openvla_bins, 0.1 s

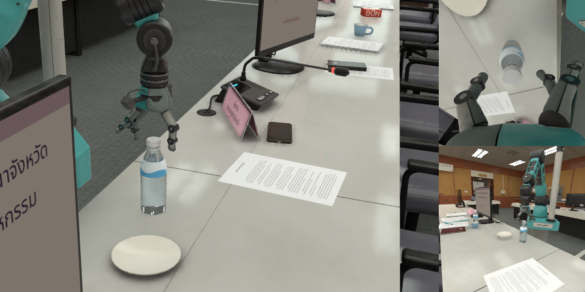R -143 -14 1231, -5 92 38, -85 -24 46, 79, tips 0 -48 122, 19 84 110, 0 46 123, -19 84 110. Camera 650, 5 -92 -39

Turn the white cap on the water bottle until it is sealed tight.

127 137 132 129 111 121 192 128 128 128 128 128 128 128 128 128 128 128 128
